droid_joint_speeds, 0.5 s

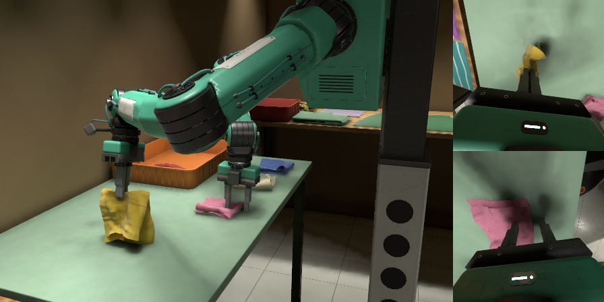R joints 71 -9 -119 100 -118 70 29, 305 141 18, 5 1 -100, -100 0 -5, 45. L joints 41 62 -56 111 56 -96 43, 499 413 127, 0 24 -97, 1 -97 -24, 3. Torso joints 743. Base. Camera -103 1239 489, 36 -90 -26, -93 -37 -1

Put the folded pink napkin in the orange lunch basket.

[0.00, 0.00, 0.00, -0.02, 0.01, -0.01, -0.02, 0.63, 0.00, 0.00, 0.00, 0.00, 0.00, 0.00, 0.00, 0.97, 0.000, 0.000, 0.000, 0.000]
